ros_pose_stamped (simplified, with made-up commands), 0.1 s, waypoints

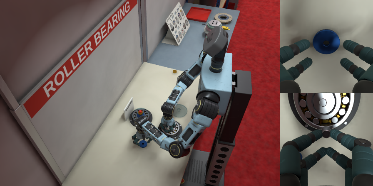R 286 104 102, 0 -1 -100, -97 22 0, 10, tips 19 -13 130, 19 13 130, -19 5 128, -19 -6 128. L 437 199 34, 0 0 -100, -87 -49 0, 50, tips 18 33 117, 19 -33 117, -19 -33 117, -19 33 117. Base. Camera 146 1085 1499, 21 -66 -72, -97 -25 -5
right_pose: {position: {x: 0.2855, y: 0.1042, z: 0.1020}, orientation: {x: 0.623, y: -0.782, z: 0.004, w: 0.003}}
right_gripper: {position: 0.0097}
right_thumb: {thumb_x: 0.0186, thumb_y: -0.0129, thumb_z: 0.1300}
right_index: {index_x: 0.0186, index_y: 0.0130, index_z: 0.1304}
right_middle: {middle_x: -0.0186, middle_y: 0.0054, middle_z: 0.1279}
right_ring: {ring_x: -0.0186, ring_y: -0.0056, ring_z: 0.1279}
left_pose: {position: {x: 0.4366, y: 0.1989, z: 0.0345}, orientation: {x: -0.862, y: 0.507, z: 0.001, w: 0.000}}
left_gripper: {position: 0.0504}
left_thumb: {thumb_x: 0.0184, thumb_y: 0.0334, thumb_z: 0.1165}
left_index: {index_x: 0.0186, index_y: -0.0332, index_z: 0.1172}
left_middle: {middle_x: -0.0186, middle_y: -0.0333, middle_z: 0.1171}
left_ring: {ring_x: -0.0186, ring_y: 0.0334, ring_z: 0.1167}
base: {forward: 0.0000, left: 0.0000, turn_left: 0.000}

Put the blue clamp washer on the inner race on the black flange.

right_pose: {position: {x: 0.2855, y: 0.1054, z: 0.0681}, orientation: {x: 0.648, y: -0.761, z: -0.003, w: -0.001}}
right_gripper: {position: 0.0000}
right_thumb: {thumb_x: 0.0185, thumb_y: 0.0004, thumb_z: 0.1251}
right_index: {index_x: 0.0186, index_y: -0.0090, index_z: 0.1195}
right_middle: {middle_x: -0.0186, middle_y: -0.0064, middle_z: 0.1210}
right_ring: {ring_x: -0.0186, ring_y: 0.0063, ring_z: 0.1211}
left_pose: {position: {x: 0.4369, y: 0.1976, z: 0.0346}, orientation: {x: -0.862, y: 0.506, z: -0.002, w: 0.000}}
left_gripper: {position: 0.0506}
left_thumb: {thumb_x: 0.0183, thumb_y: 0.0335, thumb_z: 0.1165}
left_index: {index_x: 0.0186, index_y: -0.0341, index_z: 0.1175}
left_middle: {middle_x: -0.0186, middle_y: -0.0341, middle_z: 0.1174}
left_ring: {ring_x: -0.0186, ring_y: 0.0342, ring_z: 0.1175}
base: {forward: -0.0005, left: 0.0004, turn_left: 0.000}
